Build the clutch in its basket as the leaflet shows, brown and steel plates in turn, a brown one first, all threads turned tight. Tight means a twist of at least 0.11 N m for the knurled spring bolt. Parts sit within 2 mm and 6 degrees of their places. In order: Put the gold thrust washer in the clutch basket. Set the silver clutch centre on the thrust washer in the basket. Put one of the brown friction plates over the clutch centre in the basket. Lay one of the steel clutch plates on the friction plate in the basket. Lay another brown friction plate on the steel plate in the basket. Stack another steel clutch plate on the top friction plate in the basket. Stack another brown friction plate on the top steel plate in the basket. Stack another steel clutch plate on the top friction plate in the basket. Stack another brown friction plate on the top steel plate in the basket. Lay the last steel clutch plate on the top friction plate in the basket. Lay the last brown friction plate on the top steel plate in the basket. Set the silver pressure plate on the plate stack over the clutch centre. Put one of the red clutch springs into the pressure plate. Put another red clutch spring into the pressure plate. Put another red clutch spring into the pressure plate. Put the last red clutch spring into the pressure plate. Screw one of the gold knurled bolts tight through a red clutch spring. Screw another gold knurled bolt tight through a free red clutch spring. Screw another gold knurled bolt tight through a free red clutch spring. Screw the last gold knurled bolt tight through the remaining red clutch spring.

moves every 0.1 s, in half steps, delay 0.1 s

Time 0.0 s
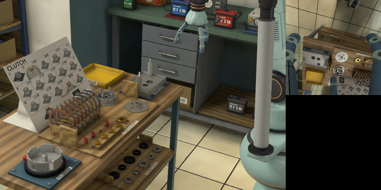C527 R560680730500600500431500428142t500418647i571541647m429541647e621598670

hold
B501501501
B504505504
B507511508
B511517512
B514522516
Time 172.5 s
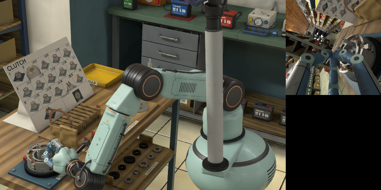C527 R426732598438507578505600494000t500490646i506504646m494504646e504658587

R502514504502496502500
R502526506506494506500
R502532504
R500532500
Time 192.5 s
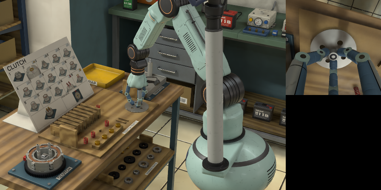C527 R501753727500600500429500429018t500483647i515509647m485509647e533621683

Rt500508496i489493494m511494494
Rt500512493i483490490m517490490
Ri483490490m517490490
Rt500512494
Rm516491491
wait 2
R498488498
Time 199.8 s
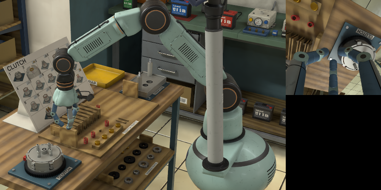C527 R440726635500600499441500419023t500480646i517510647m483509646e516618640

R554546566500518500500
R539564549502518500500
R526574532502518500500
R513562515502516500500
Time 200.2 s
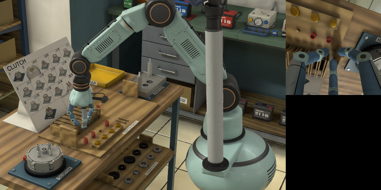C527 R450737647500600500431500428023t500480646i517510647m483509646e516619645

R504540504500510500500
R502522500
R500508500500502500500
hold
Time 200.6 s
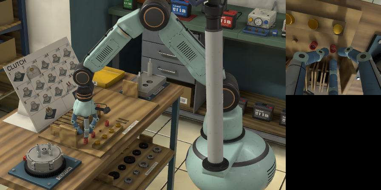C527 R451745649500600500426500433023t500480646i517510647m483509646e513621645

R500500500
hold
hold
R500512502
R498526502502500500500
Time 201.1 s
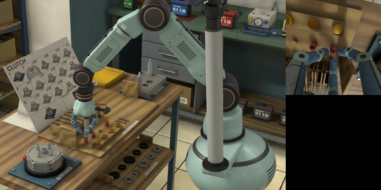C527 R451746649500600500426500433023t500480646i517510647m483509646e513622646

R498532502
R498526500
R500516500
hold
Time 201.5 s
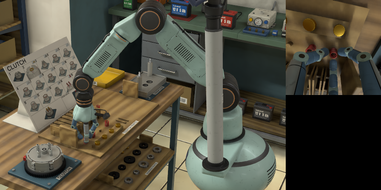C527 R451752649500600500426500433023t500480646i517510647m483509646e510625646

hold
Rt500505500i495497500m503498500
hold
Rt500505500i495497500m503498501
Rt500505500i495497499m504498500
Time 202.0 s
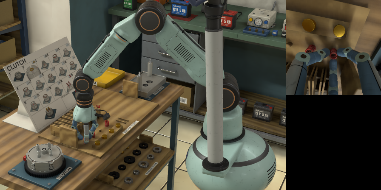C527 R451752649500600501426500433016t500484647i514508647m485508646e510624646

Rt500499500i499500499m504498500
Rt500502499i496498498m503499499
Rt500506497i492495496m507496496
Rt500508496i491494495
